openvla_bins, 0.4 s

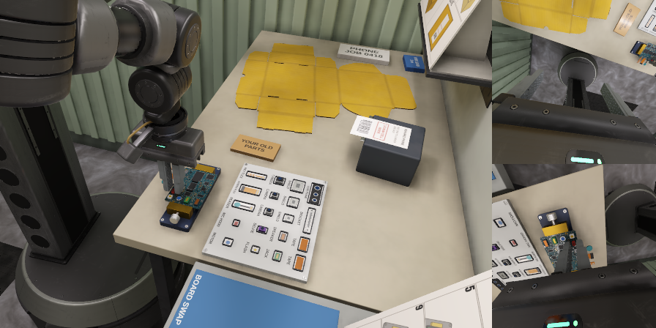R -132 37 697, -4 76 65, -96 -22 20, 11. L -96 -411 814, -4 76 65, -21 63 -75, 110. Base. Camera 530, 4 -76 -65

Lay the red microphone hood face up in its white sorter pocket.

128 128 130 128 128 128 0 128 128 128 128 128 128 255 128 128 128
